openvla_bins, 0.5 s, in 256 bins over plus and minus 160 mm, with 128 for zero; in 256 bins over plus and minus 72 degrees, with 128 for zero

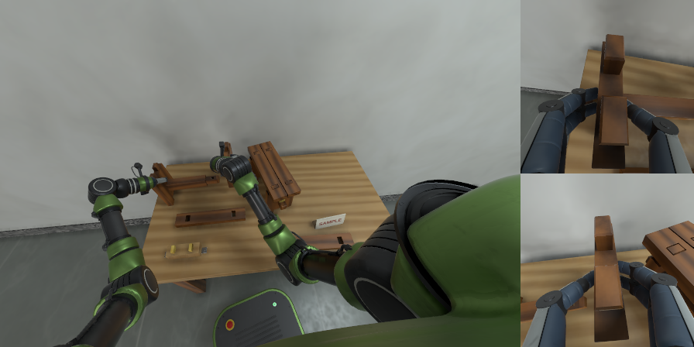R -146 -65 817, 0 -24 97, 100 -6 -2, 20, tips 0 -19 144, 12 19 146, -12 18 146. L -464 31 841, -2 -9 100, 99 -14 1, 20, tips 0 19 144, 12 -18 145, -12 -18 145. Base. Camera 1578, 0 -63 -78

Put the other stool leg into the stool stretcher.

113 154 147 124 119 125 10 128 128 128 128 128 128 128 128 128 128 128 128 128 128 128 11 128 128 128 128 128 128 128 128 128 128 128 128
